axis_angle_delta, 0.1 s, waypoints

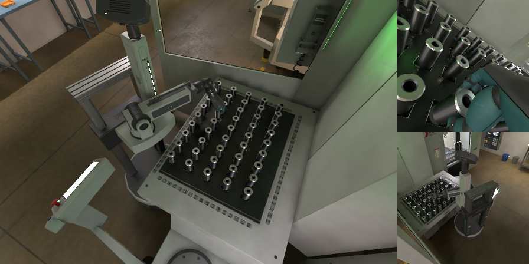R 268 505 96, 1 0 -100, 100 3 1, 40, tips 16 17 122, 24 73 123, 6 72 123, -8 29 64, -17 31 57. Base. Camera 831 -275 1216, -40 40 -83, 71 70 0

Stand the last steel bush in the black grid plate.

position: 0.0 -0.1 0.3; rotation: -0.40 0.75 0.53 0.2; gripper: 2.6; thumb: 0.2 3.3 -1.1; index: -0.2 -1.8 -0.4; middle: -0.1 -1.8 -0.6; ring: 0.0 0.0 -0.1; little: 0.1 -0.1 0.2
base: 0.0 0.0 0.0
